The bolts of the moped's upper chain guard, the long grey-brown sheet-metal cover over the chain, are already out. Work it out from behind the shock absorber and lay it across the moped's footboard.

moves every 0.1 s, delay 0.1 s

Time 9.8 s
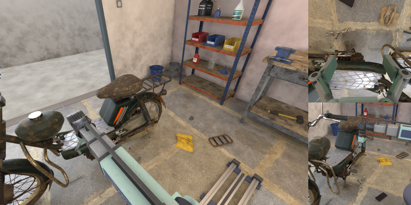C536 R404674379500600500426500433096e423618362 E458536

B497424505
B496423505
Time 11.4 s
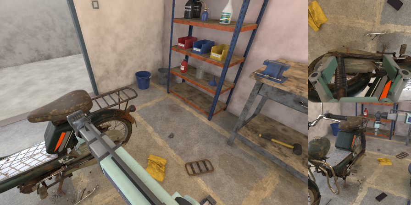C536 R404674379500600500426500433096e422618362 E458536

B496453503
B496457503
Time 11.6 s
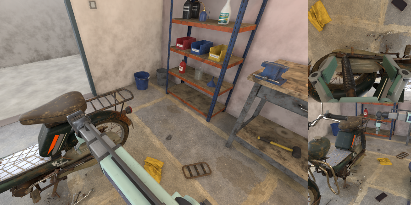C536 R404674379500600500426500433096e424618363 E458536

B496462503
B496467502
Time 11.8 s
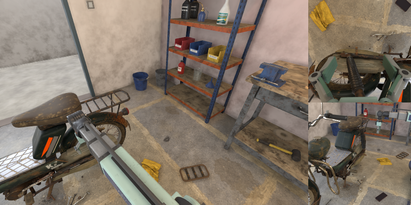C536 R404674379500600500426500433096e422618362 E458536

B497472502
B498477501
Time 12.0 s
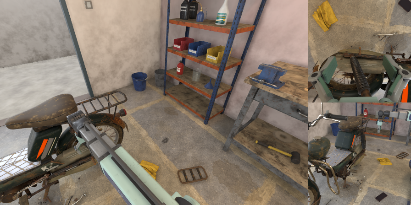C536 R404674379500600500426500433096e423618362 E458536

B498482501
B498487501
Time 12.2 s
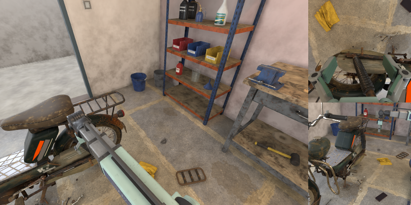C536 R404674379500600500426500433096e423618362 E458536

B499492501
hold
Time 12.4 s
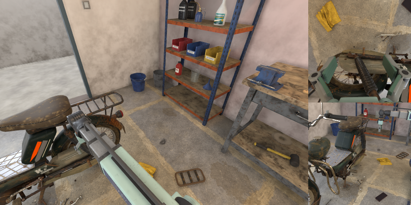C536 R404674379500600500426500433096e423618362 E458536

hold
hold
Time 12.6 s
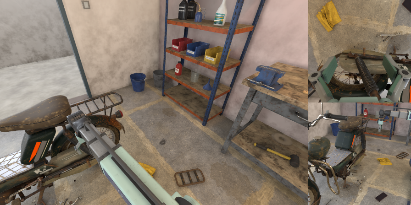C536 R404674379500600500426500433096e422618362 E458536

E510501
E534504
